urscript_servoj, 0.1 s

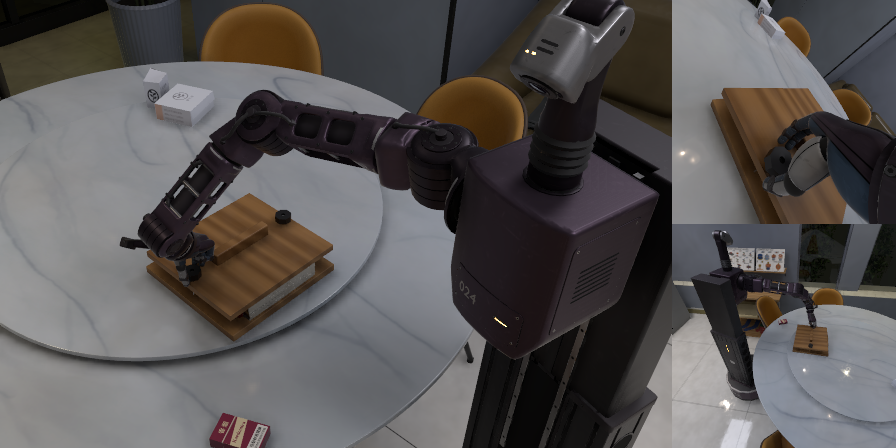R joints 78 71 -124 71 77 -75 147, 312 -567 87, -1 0 -100, -74 -67 1, 45, tips 12 10 105, 20 67 105, 5 68 105, -9 35 48, -18 34 44. Torso joints 759. Base. Camera 625 413 1020, -43 -65 -63, -84 54 2
servoj([1.3552, 1.2378, -2.1666, 1.2310, 1.3373, -1.3123, 2.5722])
rq_move(113)
set_thumb([0.012, 0.010, 0.105])
set_index([0.020, 0.067, 0.105])
set_middle([0.005, 0.068, 0.105])
set_ring([-0.009, 0.035, 0.048])
set_little([-0.018, 0.034, 0.044])
set_torso([0.759])
set_base([0.000, 0.000, 0.0000])

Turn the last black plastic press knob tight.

servoj([1.3866, 1.3728, -2.1974, 1.4866, 0.9772, -1.1654, 2.3980])
rq_move(112)
set_thumb([0.013, 0.010, 0.105])
set_index([0.020, 0.068, 0.105])
set_ring([-0.009, 0.034, 0.052])
set_little([-0.018, 0.033, 0.048])
set_base([0.000, 0.000, 0.0006])
